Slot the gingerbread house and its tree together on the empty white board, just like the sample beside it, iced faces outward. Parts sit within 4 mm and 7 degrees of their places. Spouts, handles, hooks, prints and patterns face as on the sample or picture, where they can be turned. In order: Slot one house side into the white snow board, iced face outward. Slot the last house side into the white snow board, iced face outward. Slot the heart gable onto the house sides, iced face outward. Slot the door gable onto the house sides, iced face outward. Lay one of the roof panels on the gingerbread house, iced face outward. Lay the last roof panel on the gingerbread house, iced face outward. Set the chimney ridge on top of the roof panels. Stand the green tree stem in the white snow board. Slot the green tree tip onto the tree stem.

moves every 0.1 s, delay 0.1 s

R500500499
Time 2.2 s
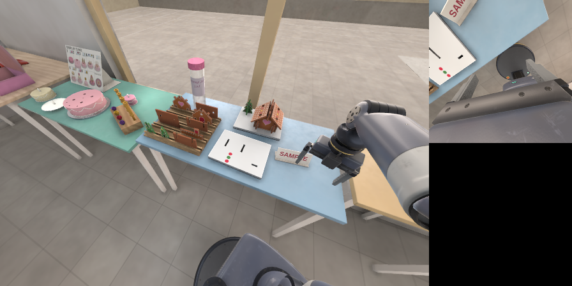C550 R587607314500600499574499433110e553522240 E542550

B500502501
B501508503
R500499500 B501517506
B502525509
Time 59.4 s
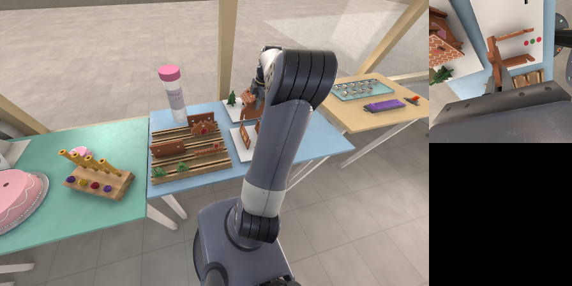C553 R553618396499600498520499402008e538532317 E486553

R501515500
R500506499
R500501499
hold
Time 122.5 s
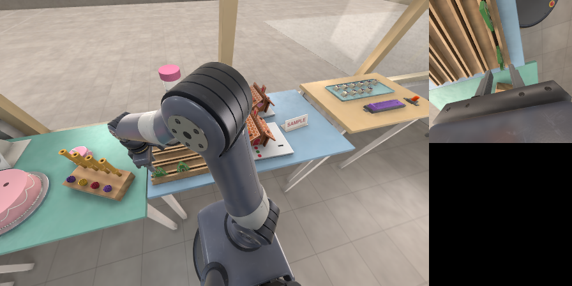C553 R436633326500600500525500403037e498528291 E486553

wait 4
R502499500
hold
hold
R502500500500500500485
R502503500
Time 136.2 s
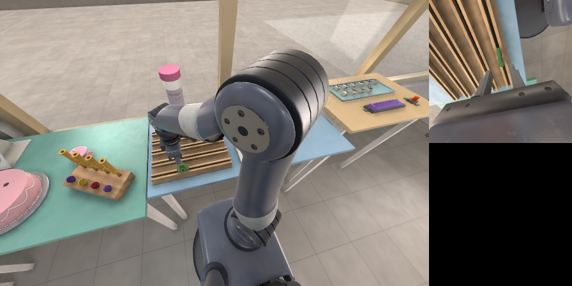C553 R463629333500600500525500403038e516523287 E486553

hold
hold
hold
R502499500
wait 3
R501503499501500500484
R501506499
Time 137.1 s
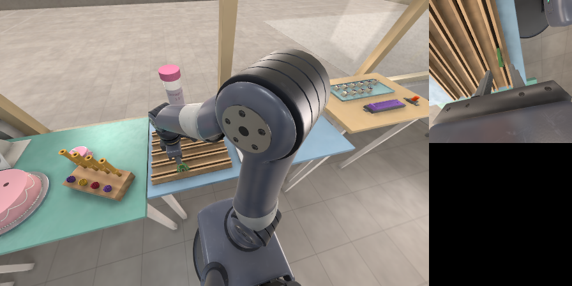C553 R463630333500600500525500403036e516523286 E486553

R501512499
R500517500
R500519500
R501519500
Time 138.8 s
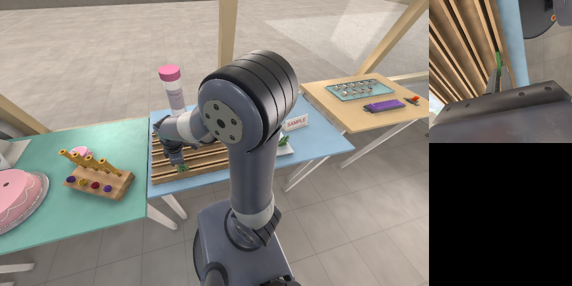C553 R463640332501600501525500403007e510525291 E486553

R501493500
R501485500
R502473500
R504463501500499500500
R513456503500496500500
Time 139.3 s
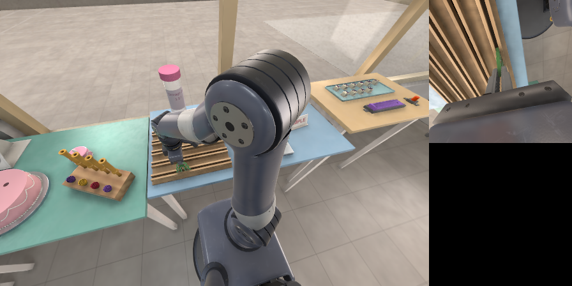C553 R464630333501600501525500403007e516523286 E486553

R522456506500493500500
R531458509500490500500
R538461511500488500500
R541462512500486500500
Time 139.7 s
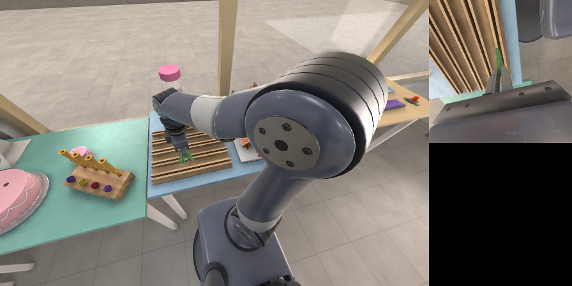C553 R474613336500600501536501407007e528521277 E486553

R542465512500486500500
R545468513500485499500
R547473514500484499500
R550484515500483499500
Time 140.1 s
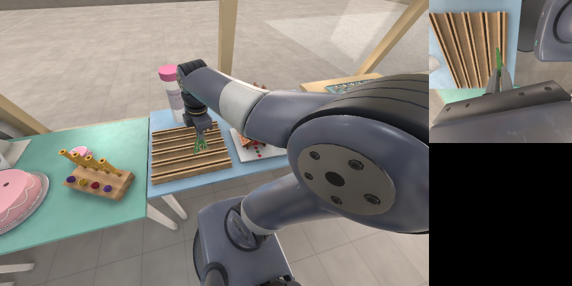C553 R492599341500600500556500417007e533521268 E486553

R554493516500482499500
R555499517500482499500
R555500518500482499500
R555501518500482499500
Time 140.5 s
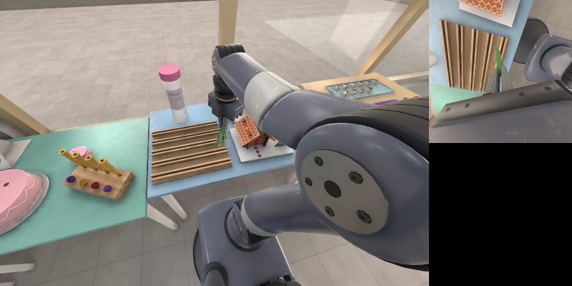C553 R517595349500600500577500437007e532521267 E486553

R556501517500481499500
R555501517500481499500
R555501518500482499500
R555501518501482499500
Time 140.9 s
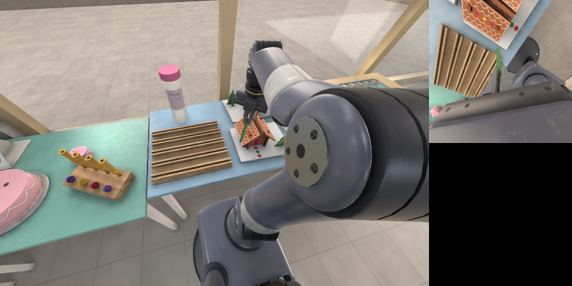C553 R538595355500600500590500457007e530521274 E486553

R555501517501482499500
R556501517500482499500
R556502517500481499500
R556505518500481499500
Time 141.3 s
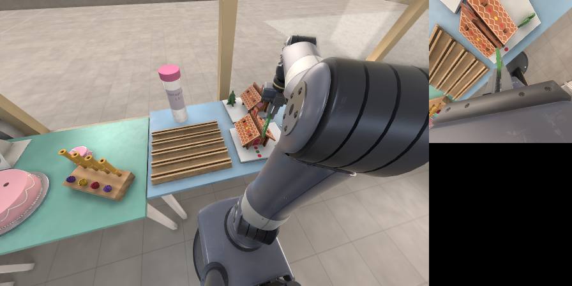C553 R564595363499600500599501486007e534521285 E486553

R554510517500482499500
R551519516500483499500
R547527515500485499500
R538533512500488500500
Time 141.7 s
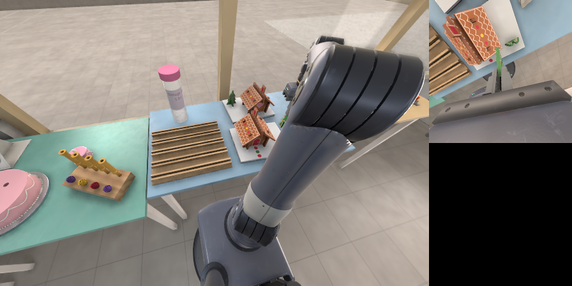C553 R583601369500600500600500509007e544525298 E486553

R527534509501491500500
R515527505501495499500
R505517502500498499500
R500508500
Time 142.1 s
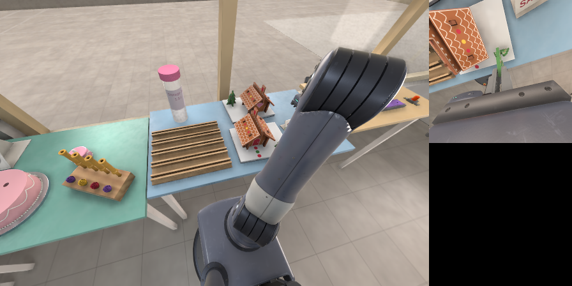C553 R593613372500600500598500520007e550528304 E486553

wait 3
R500500500
hold
R499500500
hold
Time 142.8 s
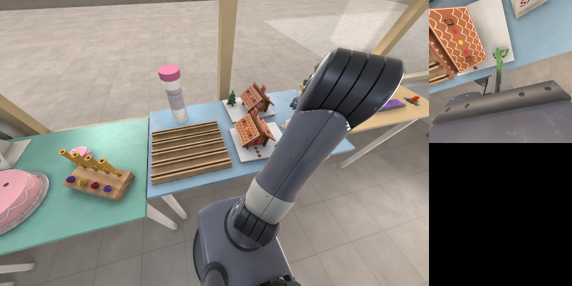C553 R593615372500600500598500520007e550528304 E486553

hold
hold
R500501499
R500503499
R500504499
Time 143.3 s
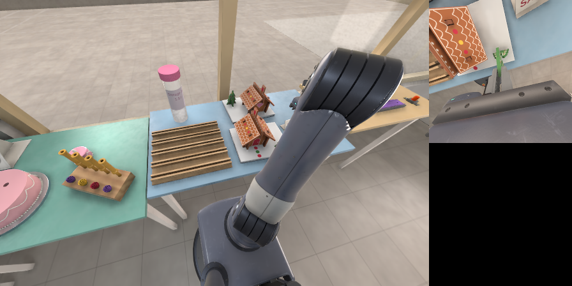C553 R593616372500600500598500520007e550528305 E486553

R500504499
R500504499
R500505499
R500505500
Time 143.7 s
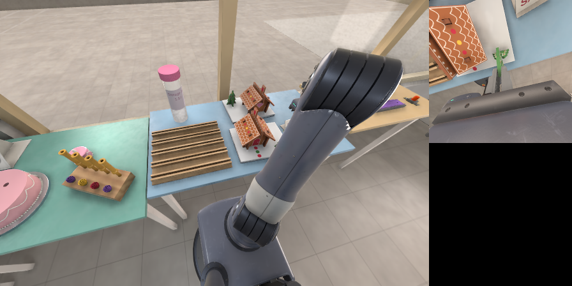C553 R593618372500600500598500520007e550529305 E486553

R500505500
R499505500501500499500
R499506499
R500505499500500500500
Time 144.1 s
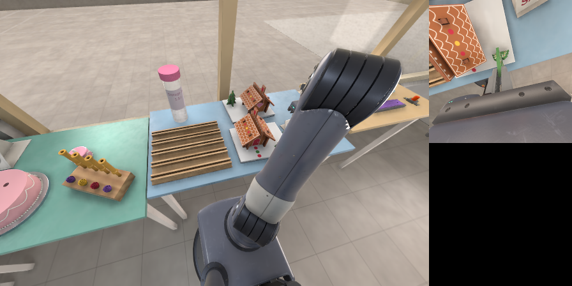C553 R593620372501600501598499520007e550529305 E486553

R500506499
R500507500
R500508500
R500508500
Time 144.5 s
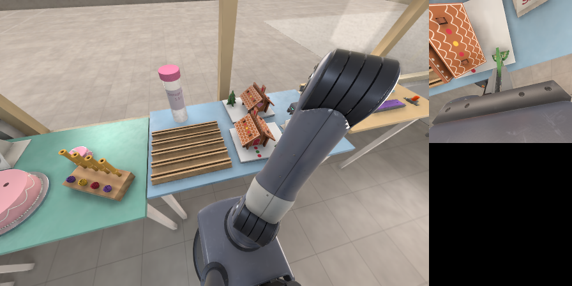C553 R593622372500600500598500520007e551529306 E486553

R500507499
R500507499
R500507499
R500508500
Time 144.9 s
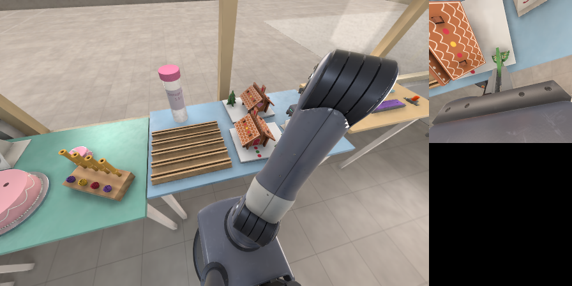C553 R593624372500600500598500520007e551530307 E486553

R500508500
R500507499
R500507499
R500507499
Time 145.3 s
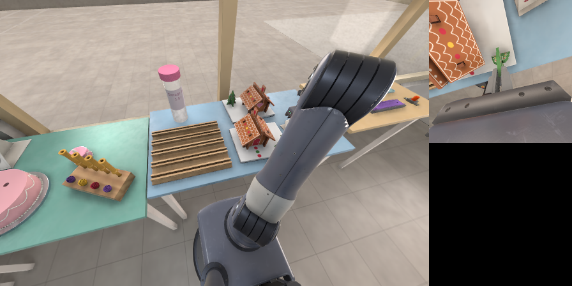C553 R593627372500600500598500520007e552530308 E486553

R500507500
R500507500
R500508500
R500508499
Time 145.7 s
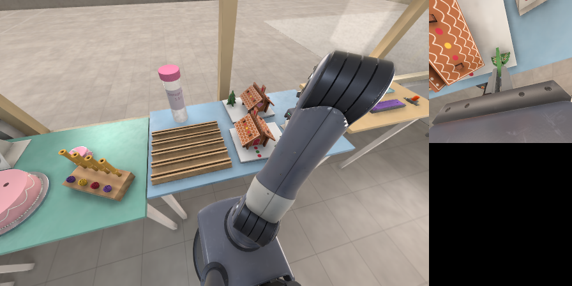C553 R593630372500600500598500520007e553531309 E486553

R500507499
R500507499
R500507500
R500507500
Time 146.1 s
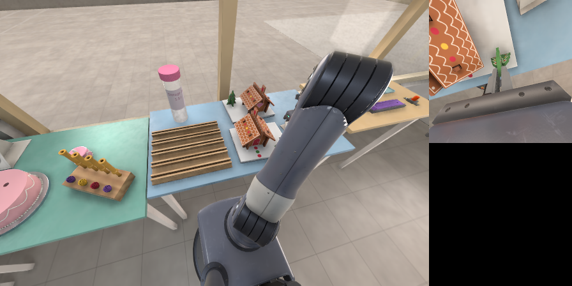C553 R593632372500600500598500520007e553531310 E486553

R500508499
R500508499
R500507499
R500507500
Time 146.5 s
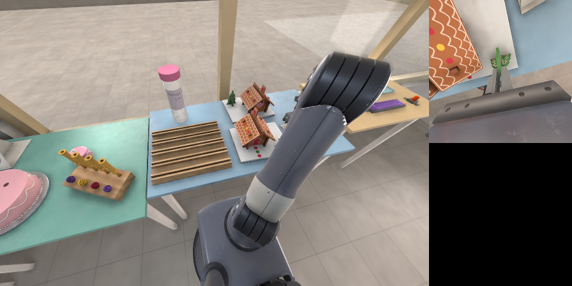C553 R593635372500600500598500520007e554532310 E486553

R500507500
R500508500
R500507499
R499507499
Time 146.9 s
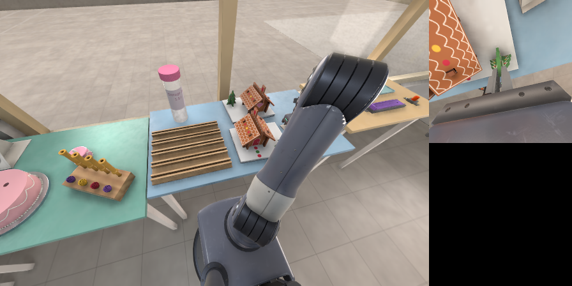C553 R593637372500600500598500520007e554533312 E486553

R499507499
R499506500
hold
hold
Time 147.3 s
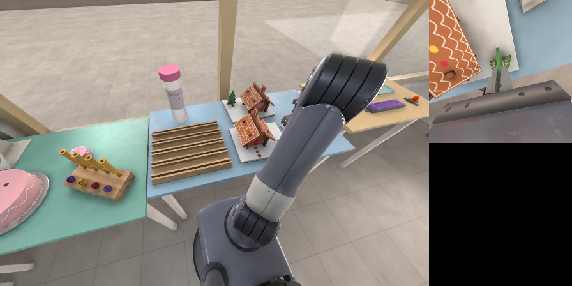C553 R593638372501600500598499520007e555533312 E486553

R500500500500500500500
hold
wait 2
R500500500500500500520
hold
